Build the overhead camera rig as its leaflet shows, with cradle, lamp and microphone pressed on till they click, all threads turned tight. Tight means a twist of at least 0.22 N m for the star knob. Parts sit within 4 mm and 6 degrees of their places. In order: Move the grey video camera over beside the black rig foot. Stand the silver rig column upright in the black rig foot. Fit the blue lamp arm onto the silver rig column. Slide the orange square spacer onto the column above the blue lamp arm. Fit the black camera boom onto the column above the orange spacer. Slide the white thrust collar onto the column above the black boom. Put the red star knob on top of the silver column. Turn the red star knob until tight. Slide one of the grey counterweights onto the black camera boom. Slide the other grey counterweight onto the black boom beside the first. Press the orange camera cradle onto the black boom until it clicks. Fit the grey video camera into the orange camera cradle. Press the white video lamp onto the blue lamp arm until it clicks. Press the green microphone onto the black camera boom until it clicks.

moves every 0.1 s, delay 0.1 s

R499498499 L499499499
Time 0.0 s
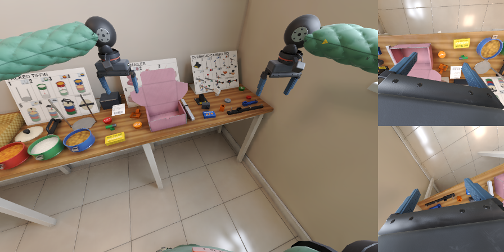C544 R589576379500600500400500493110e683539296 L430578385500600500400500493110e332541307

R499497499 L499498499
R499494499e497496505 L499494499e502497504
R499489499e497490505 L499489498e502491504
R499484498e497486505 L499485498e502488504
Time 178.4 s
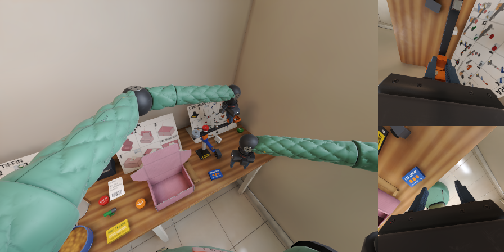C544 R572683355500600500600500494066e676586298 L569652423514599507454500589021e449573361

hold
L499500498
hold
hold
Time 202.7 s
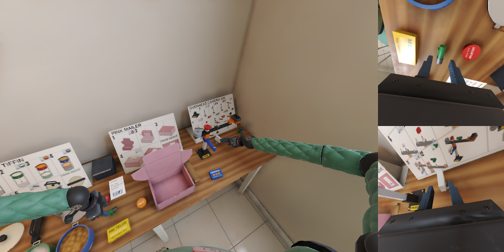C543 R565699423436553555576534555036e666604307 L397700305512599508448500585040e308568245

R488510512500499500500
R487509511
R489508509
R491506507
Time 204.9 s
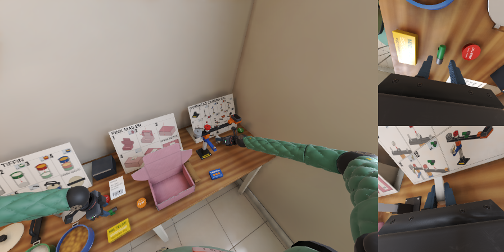C543 R557706431435553554575534556017e658612313 L397700305512599507448500585040e308568244

R505492490
R508490484
R512489477
R514487472
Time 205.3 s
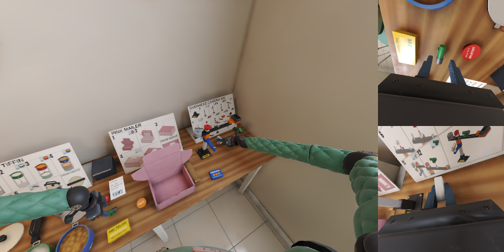C544 R558704428435553555575534556017e661608311 L397700305512599507448500585040e308568244

R515485468
R513480467500501501500
R509474468500502501500
R503469473500502500500
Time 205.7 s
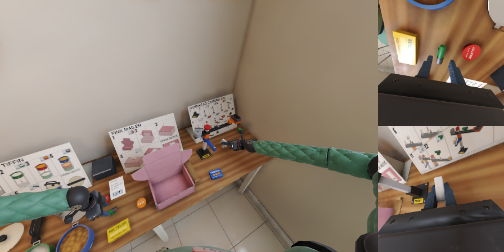C543 R565698414435553555576535555017e671601302 L397700305512599508448500585040e308568244

R499466478500503500500e511463503
R496462479499504501500e509464503
R493460479499504501500e508465502
R490458480500504500500e507469501
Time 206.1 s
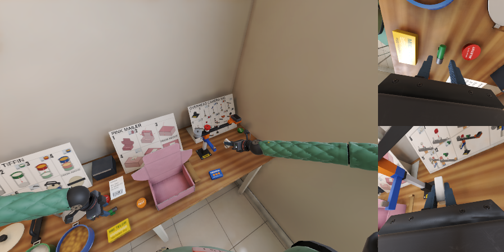C543 R565684403438552559578535551017e678584301 L397700305512599507448500585040e308568245

R484458479500504500500e504475502
R478461478499503500500
R471465479
R466470480500501500500
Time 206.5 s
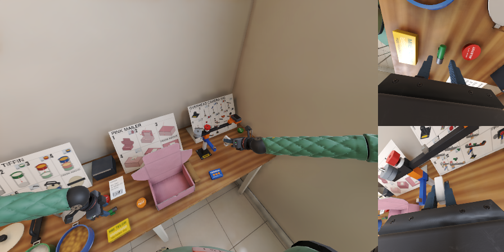C543 R559666395442553562581536546017e681571301 L397699305512599508448500585040e307568245

R463477481
R465484483
R469490485
R477496488
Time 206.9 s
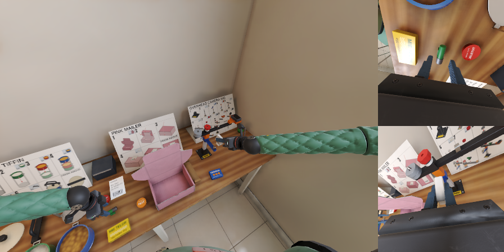C543 R543656387442553562582535545017e677568308 L397700305512599507448500585040e308568245

R483500490
R491503493
R495503496
R498501498
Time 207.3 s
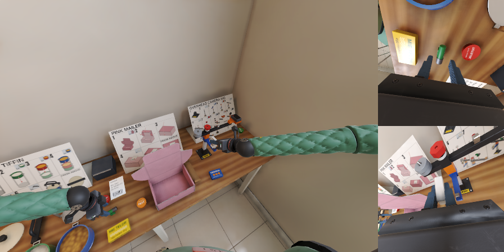C543 R536656383442553562582535545017e674570312 L397700305512599507448500585040e308568245

hold
hold
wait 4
R502499500
R504500501
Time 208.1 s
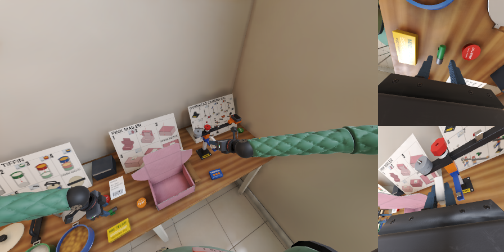C543 R535657382442553562582536545017e674571313 L397700305512599507448500585040e308568245

R507500503
R509501505500501501500
R510502505
R508503504
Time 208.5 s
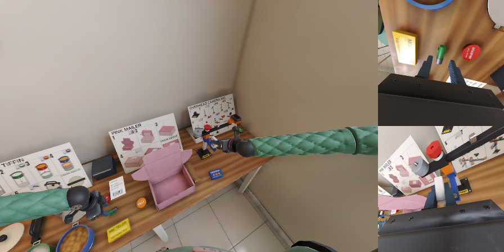C543 R538658384442553563582536545017e675571311 L397700305512599508448500585040e308568245

R505503502
R503503500
R502503499
R501504499
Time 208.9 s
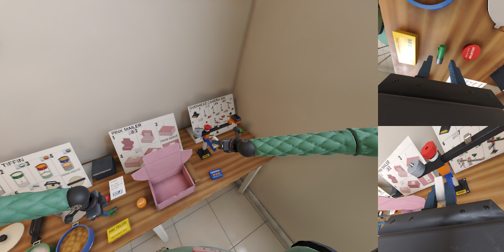C543 R539659386442552563582536545017e675572310 L397700305512599507448500585040e308568245

R501504499
R501504499
R500504499
R500503499
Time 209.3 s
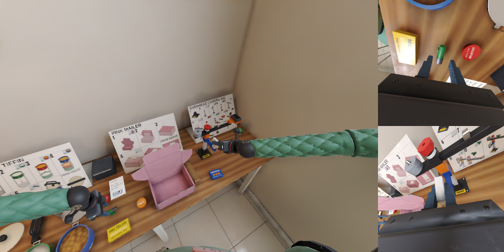C543 R539662386442552563582536545017e675573310 L397700305512599508448500585040e308568245

R500502499
hold
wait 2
R501499499
hold
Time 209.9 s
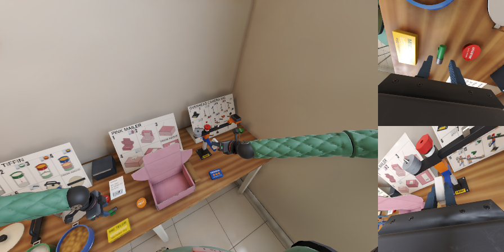C543 R539663385442552563582536545017e674574310 L397700305512599508448500585040e308568245

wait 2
R501499498
R501500498
R502502497501500501500
R502503497502500501500
R502504497
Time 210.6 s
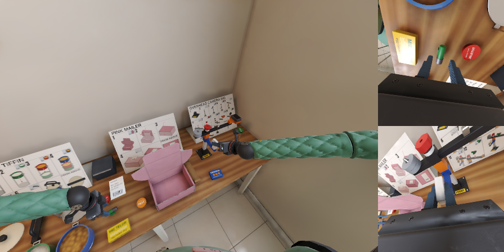C543 R539663385442552563582536545017e675575310 L397700305512599507448500585040e308568245

R501505499501500501500
R501506499
R501507500
hold
